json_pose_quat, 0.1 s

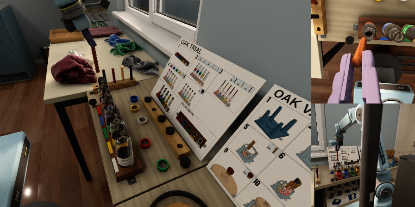R 504 156 300, 33 8 -94, 25 -97 0, 12. Base. Camera 460 -444 477, 33 73 -60, 91 -41 1
{"arm": {"position": [0.504, 0.156, 0.300], "rotation": [0.020, -0.977, -0.126, -0.171], "gripper": 0.012}, "base": [0.000, 0.000, 0.000]}

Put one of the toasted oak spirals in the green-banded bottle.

{"arm": {"position": [0.505, 0.101, 0.301], "rotation": [0.009, -0.981, -0.084, -0.174], "gripper": 0.000}}
